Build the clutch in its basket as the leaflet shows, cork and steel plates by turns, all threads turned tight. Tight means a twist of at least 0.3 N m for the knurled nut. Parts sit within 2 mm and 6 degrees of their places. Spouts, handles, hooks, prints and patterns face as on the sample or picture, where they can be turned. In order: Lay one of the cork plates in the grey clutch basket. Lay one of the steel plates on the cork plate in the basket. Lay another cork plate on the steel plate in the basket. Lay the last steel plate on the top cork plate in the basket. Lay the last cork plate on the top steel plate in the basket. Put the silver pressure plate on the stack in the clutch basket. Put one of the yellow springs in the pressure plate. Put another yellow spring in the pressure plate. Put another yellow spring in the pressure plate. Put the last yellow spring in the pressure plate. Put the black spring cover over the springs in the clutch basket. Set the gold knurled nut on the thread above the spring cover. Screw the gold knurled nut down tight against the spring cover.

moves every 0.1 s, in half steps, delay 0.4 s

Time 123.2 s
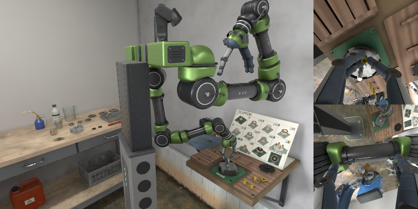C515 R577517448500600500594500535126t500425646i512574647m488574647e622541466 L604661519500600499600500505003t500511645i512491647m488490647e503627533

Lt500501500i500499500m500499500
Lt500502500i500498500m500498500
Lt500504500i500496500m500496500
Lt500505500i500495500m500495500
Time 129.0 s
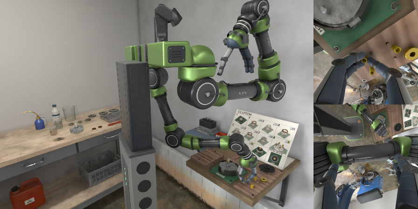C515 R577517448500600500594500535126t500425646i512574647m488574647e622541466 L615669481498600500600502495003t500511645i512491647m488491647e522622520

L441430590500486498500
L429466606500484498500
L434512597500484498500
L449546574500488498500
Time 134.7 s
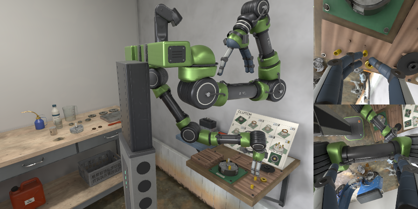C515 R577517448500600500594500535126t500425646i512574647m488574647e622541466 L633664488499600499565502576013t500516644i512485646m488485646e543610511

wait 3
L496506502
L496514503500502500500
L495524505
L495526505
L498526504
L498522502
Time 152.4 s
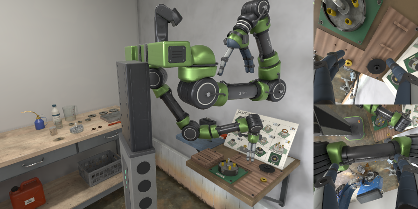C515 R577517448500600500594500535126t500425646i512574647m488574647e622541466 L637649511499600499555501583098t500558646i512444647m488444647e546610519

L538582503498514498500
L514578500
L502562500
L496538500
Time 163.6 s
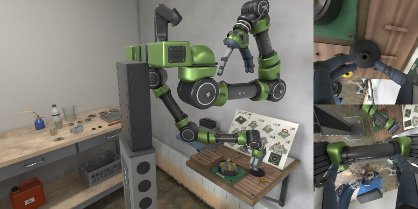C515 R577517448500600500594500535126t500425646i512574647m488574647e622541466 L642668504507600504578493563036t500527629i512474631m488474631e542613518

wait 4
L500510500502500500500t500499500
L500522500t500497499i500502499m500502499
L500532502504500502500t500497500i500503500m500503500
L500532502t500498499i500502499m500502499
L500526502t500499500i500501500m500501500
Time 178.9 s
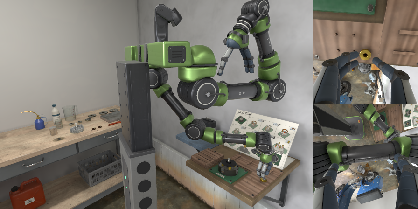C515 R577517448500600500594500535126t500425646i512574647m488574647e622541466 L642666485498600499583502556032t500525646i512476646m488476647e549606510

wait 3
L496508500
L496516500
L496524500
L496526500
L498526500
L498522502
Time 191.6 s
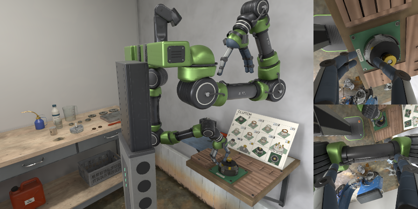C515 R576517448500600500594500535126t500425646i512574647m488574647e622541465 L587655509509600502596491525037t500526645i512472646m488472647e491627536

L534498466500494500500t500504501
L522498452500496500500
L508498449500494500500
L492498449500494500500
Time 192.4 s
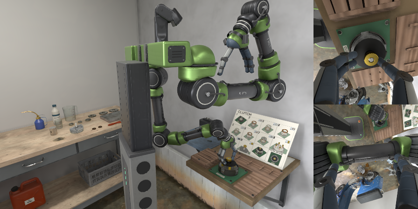C515 R577517448500600500594500535126t500425646i512574647m488574647e622541466 L599656508508600503594492534045t500534646i512472646m488472647e501627531

L446500550500490500500
L484500565500490500500t500501500
L523500557500492500500
L548500534500492500500
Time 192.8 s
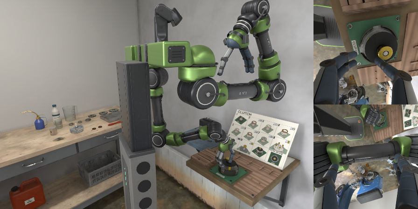C515 R577517447500600500594500535126t500425646i512574647m488574647e622541465 L592656502508600503592492538039t500528645i512472646m488472647e499627531

L553500510500492500500t500502500
L548498490
L540498471500494498500t500504501
L527498457500494500500
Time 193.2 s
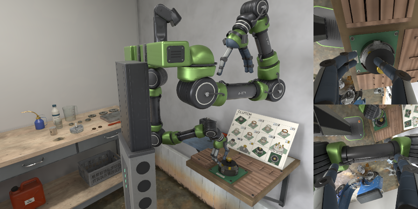C515 R576517448500600500594500535126t500425646i512574647m488574647e622541466 L591656512507600503590492543037t500526645i512472646m488472647e495627534

L516498452500494500500
L498498449500494500500
L482498449500494500500t500495499
L459498457500494500500t500494499
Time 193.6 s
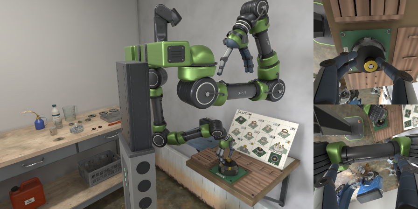C515 R577517448500600500594500535126t500425646i512574647m488574647e622541466 L599656510507600504588492547044t500533646i512472646m488472647e502627531

L439498469500492500500t500493499
L431500504500492500500t500493499
L439500541500490500500t500495499
L476500562500490500500t500500499
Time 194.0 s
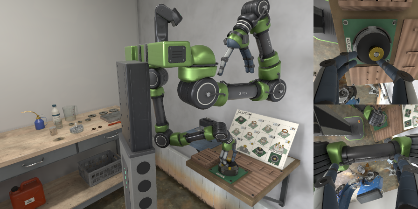C515 R577517447500600500594500535126t500425646i512574647m488574647e622541465 L598656502507600504586492550044t500533646i512472646m488472647e504626529

L515500562500492500500t500502500
L543500541500492500500t500503501
L550500518500492500500
L549498496
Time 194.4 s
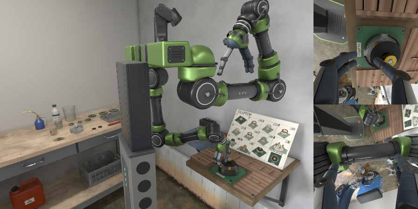C515 R576517448500600500594500535126t500425646i512574647m488574647e622541465 L588656506507600505583491555037t500526645i512472646m488472647e497627533

L542498483500494500500t500503501
L538496484493498507500t500501500
L531496496490498513500
L520496502490500513500t500498499
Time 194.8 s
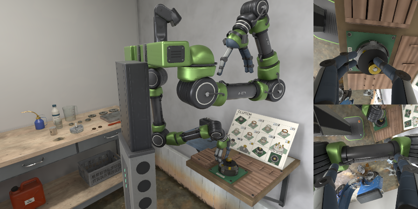C515 R576517448500600500594500535126t500425646i512574647m488574647e622541466 L595656512507600505580492559040t500529646i512472646m488472647e501627531

Lt500498499
Lt500499500
hold
hold
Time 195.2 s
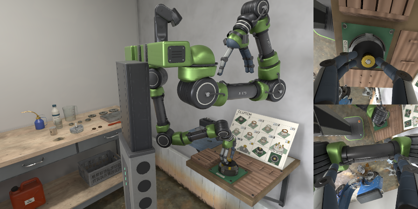C515 R577517448500600500594500535126t500425646i512574647m488574647e622541466 L601656510502600502580497560042t500531646i512472646m488472647e507626529

hold
hold
hold
hold
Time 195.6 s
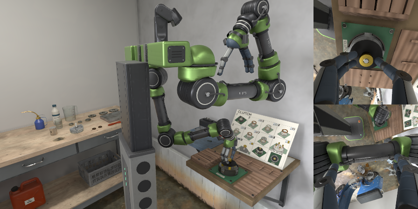C515 R577517448500600500594500535126t500425646i512574647m488574647e622541465 L601656511500600500580500560041t500530646i512472646m488472647e510626528

hold
L489500495505500493500
L481502488510500485500
L485502476510498485500
L496500465505494491500
L497500457502492496500t500497499
L490500452500490500500
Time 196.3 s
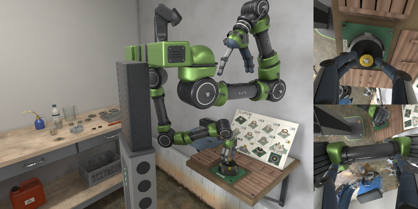C515 R577517448500600500594500535126t500425646i512574647m488574647e622541466 L601656510502600501580498560041t500530646i512472646m488472647e509626528

L468500450500490500500t500493499
L449500458500488502500t500492499
L432500492500488502500t500492499
L434500530500486500500t500495499
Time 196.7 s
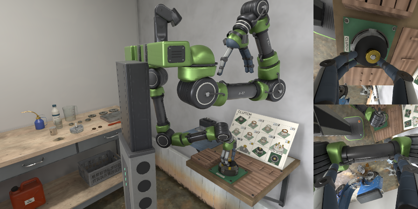C515 R577517448500600500594500535126t500425646i512574647m488574647e622541466 L600656504507600505577491563046t500535646i512472646m488472647e508626527

L465500558500486500500t500501500
L504500565500488500500
L534500548500488500500
L547498528500490500500
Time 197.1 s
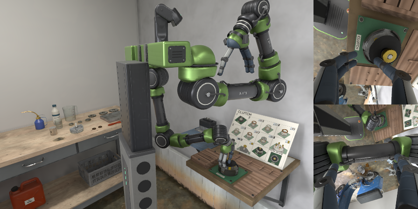C515 R576517447500600500594500535126t500425646i512574647m488574647e622541466 L591656501507600506573491568037t500526645i512472646m488472647e503626528

L548498506500490500500t500502500
L546498489500492500500t500503501
L540498473500492500500
L531498463500492500500
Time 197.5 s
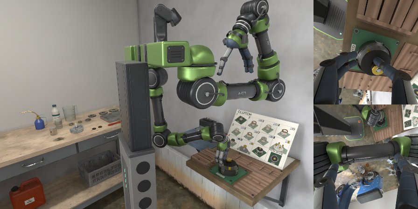C515 R576517448500600500594500535126t500425646i512574647m488574647e622541466 L592656509506600506569491572038t500527645i512472646m488472647e502627530

L516498454500492498500
L502498448500492498500t500495499
L478500445500490500500
L456500448500490500500t500493499
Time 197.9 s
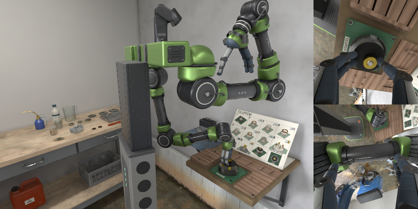C515 R577517448500600500594500535126t500425646i512574647m488574647e622541466 L600656509505600506564492576044t500533646i512472646m488472647e509626527

L434500478500488500500t500493499
L428500515500486500500t500495499
L454498547500486500500t500500499
L490500563500488502500t500502500
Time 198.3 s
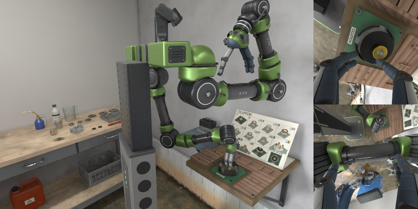C515 R577517448500600500594500535126t500425646i512574647m488574647e622541465 L600656499506600507560491580041t500530646i512472646m488472647e513625523

L522500555500488502500
L538500539500490500500t500502501
L544500515500490500500
L546500500500492500500t500503501
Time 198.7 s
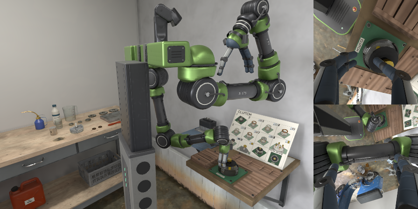C515 R576517448500600500594500535126t500425646i512574647m488574647e622541465 L591656504505600507554491584038t500527645i512472646m488472647e507626527

L545498481500492500500t500501500
L538498470500492498500
L527498459500492498500t500497499
L514498451500492498500t500495499
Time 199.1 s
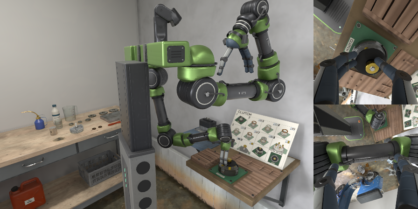C515 R576517448500600500594500535126t500425646i512574647m488574647e622541466 L597657509504600508548492587043t500532646i512472646m488472647e512625526

L491498442500490500500t500494499
L469498440500490500500t500492499
L442498465500488500500t500492499
L428500499500488500500
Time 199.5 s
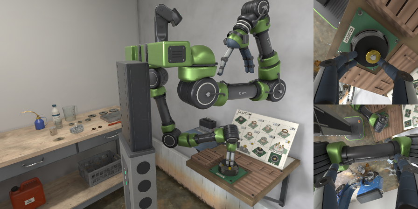C515 R577517448500600500594500535126t500425646i512574647m488574647e622541466 L603657504504600508544491589045t500534646i512472646m488472647e518623522

L445500538498486500500t500501500
L477500560498488500500
L509500559500488500500
L529500546500490502500
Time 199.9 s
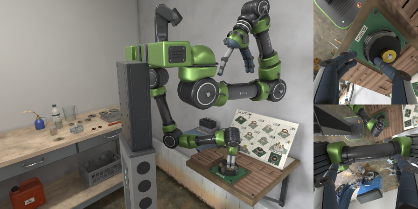C515 R577517447500600500594500535126t500425646i512574647m488574647e622541466 L598657497504600508539491592038t500527645i512472646m488472647e518623520

L541498527500490500500t500504501
L544498515498492500500t500507502
L544496515490494499500t500510502
L538496519484498502500t500506501
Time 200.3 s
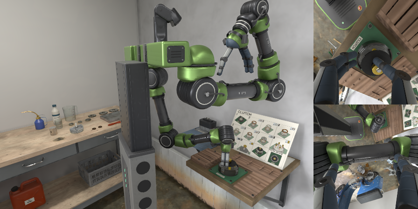C515 R576517448500600500594500535126t500425646i512574647m488574647e622541465 L594657506503600508532492594035t500524644i512472646m488472647e513625524

L518498516485500504500
Lt500499500
L496494502496502500500t500497499
L494496499
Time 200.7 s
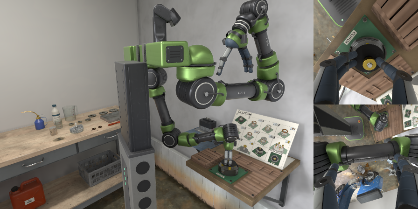C515 R576517448500600500594500535126t500425646i512574647m488574647e622541466 L600657509502600505527494596043t500532646i512472646m488472647e517624523

hold
Lt500499500
hold
hold
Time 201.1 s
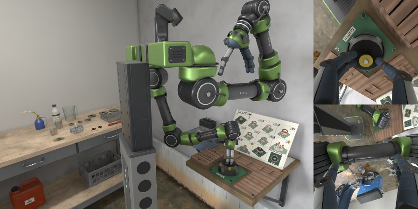C515 R576517448500600500594500535126t500425646i512574647m488574647e622541465 L601656511501600500528500596041t500530645i512472646m488472647e518624524

hold
hold
hold
hold
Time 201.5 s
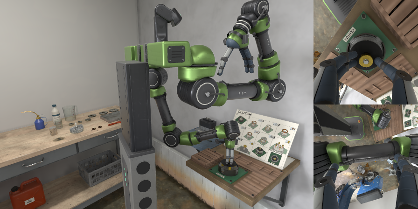C515 R577517448500600500594500535126t500425646i512574647m488574647e622541466 L601656511500600500528500596040t500529645i512472646m488472647e518623524

L498498502500496502500t500492500i500508500m500508500
L498498502500492502500t500488500i500511500m500512500
L498498502t500488500i500511500m500512500
Lt500498499i500500499m500501499
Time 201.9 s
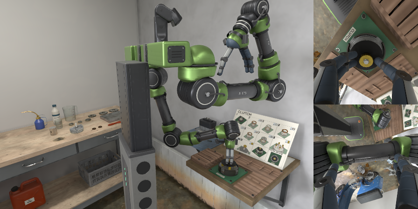C515 R576517448500600500594500535126t500425646i512574647m488574647e622541466 L601656511501600500528500596040t500529645i512472646m488472647e518623524

L496500500500510500500t500488494i500506497m500507496
L496500500500526500500t500476487i500516493m500517492
L496498500500546500500t500469483i500522490m500523490
L496496498500562500500t500471485i500521491m500522491
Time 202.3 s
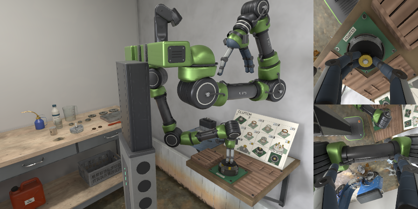C515 R577517448500600500594500535126t500425646i512574647m488574647e622541466 L601656511500600500525500597025t500522646i512481647m488480647e519623524

L496496498500572500500t500470485i500523491m500524490
L496496498500576498500i500522491
L496496498500578498500
L496496498500578498500
